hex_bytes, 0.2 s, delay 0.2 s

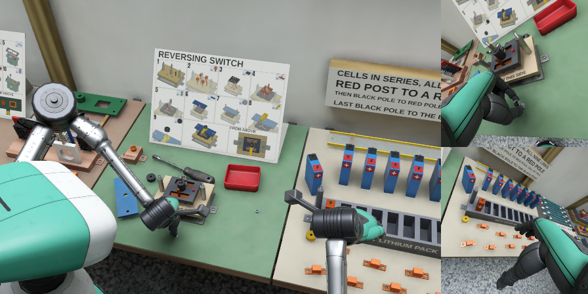R 218 858 585, 0 100 0, 68 0 73, 96, tips 15 -12 123, 21 106 124, 4 106 125, -13 107 122, -28 104 102. L -176 1043 784, -1 100 -1, 7 -1 -100, 2, tips 15 -34 124, 16 -58 126, 6 -45 64, -10 -42 57, -22 -41 52. Base. Camera 1926, -4 69 72, 100 5 0

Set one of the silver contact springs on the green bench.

800800800800800800000800800800800800800800800800800800800800800800800800800800800800FF2800800800800800800800800800800800800800800800800800800
